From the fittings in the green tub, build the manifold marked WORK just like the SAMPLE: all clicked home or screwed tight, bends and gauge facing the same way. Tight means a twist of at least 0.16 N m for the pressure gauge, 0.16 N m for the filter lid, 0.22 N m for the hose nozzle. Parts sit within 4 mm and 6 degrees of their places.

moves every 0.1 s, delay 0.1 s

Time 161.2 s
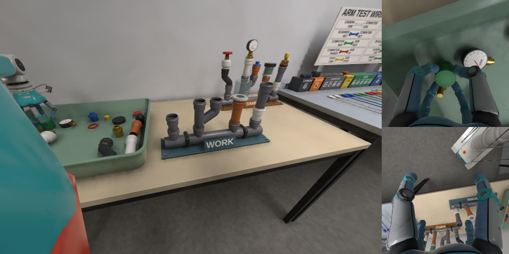C533 R593482289500600500427500568126t500427623i572500623m500572623r428500623e610436218 L345568372500600500573500568036t500524624i525500624m500474624r475500624e389501316 E543533

Lt500476486i466500478m500533479r533500479
Lt500477487
Li467500479m500532480r532500480
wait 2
R499496499 L500496500
R499489499e500492500 L500490500e501491501
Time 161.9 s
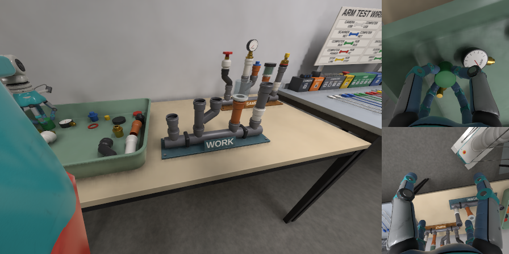C533 R593482289500600500427500568126t500427623i572500623m500572623r428500623e610436218 L345568372500600500573500568033t500523622i523500623m500476622r476500622e389501316 E543533

R499480499e500484500 L499482500e502482502
R500474500e499479500 L499474500e500479500
R500474500e498479500 L500473499e498481497
R499476500e499479500 L500476499e499481498
R499478499e500480500 L500478499e501480500
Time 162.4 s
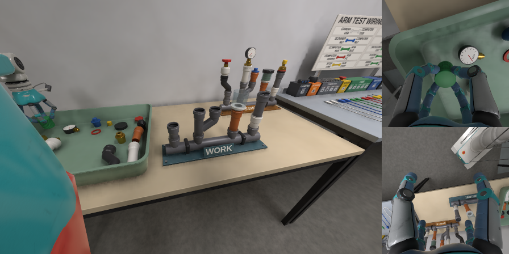C533 R593480289500600500427500568126t500427623i572500623m500572623r428500623e609437219 L345567372500600500573500568033t500523622i523500623m500476622r476500622e389503316 E543533

R500481499e500481500 L500480500e502479502
R500486500e501484500 L500485500e503479504
hold
hold
hold
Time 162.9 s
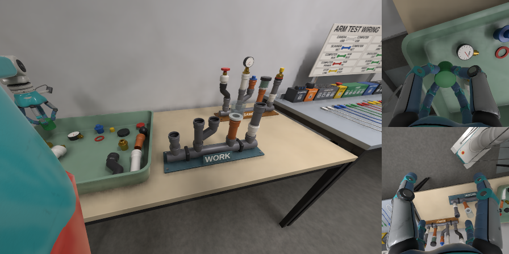C533 R593483289500600500427500568126t500427623i572500623m500572623r428500623e609437219 L346569372500600500573500568033t500523622i523500623m500476622r476500622e390502317 E543533

hold
hold
L510494503
L523491508
R500498499 L537493511
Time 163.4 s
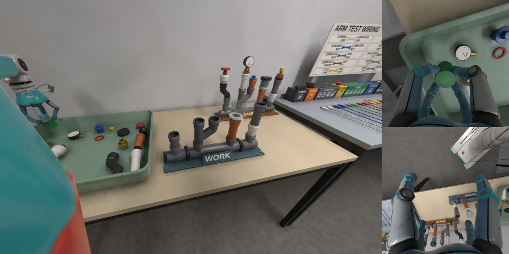C533 R593482289500600500427500568126t500427623i572500623m500572623r428500623e609437219 L349568373500600500573500568033t500523622i523500623m500476622r476500622e390504316 E543533

L546497512
L551499512
L552499511
L554498509
L554497507
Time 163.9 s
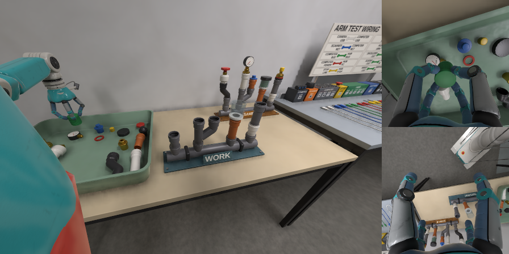C533 R593482289500600500427500568126t500427623i572500623m500572623r428500623e609437218 L377567380499600500573500568033t500523622i523500623m500476622r476500622e398519311 E543533

L553495506
L553495505
L553494504
L553493502
L553492501
